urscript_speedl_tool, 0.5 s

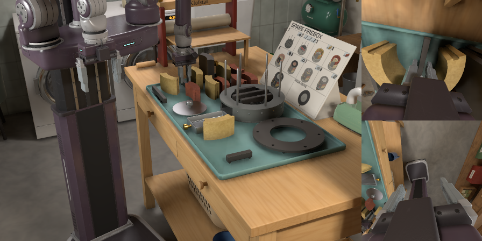R -250 488 1246, 0 100 0, -81 0 -58, 94. L -13 745 1901, 0 100 -1, 94 0 33, 24. Base. Camera 792, -2 45 90, 100 4 0

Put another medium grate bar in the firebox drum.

speedl(in_tool([0.000, 0.000, 0.000, 0.00, 0.00, 0.00]), a=5) # right
rq_move(0) # right
speedl(in_tool([0.000, -0.001, 0.007, 0.00, 0.00, 0.00]), a=5) # left
rq_move(255) # left
set_base([0.000, 0.000, 0.000])
